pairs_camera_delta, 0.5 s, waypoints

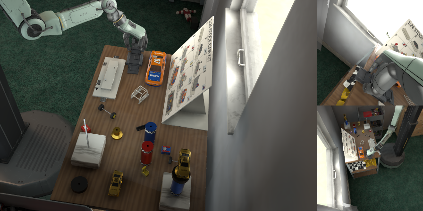R -110 -281 1572, -4 70 71, 100 8 -2, 28, tips 19 24 148, 20 89 150, 8 53 79, -13 50 71. Camera 1850, 9 -63 -77

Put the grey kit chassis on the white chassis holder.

position x=-1 y=-6 z=+6 rotation rx=+0.2 ry=-0.5 rz=-0.5 grip=-15 thumb thumb_x=+1 thumb_y=+18 thumb_z=-3 index index_x=+2 index_y=-18 index_z=-3 middle middle_x=+0 middle_y=+1 middle_z=-3 ring ring_x=+0 ring_y=+3 ring_z=-4
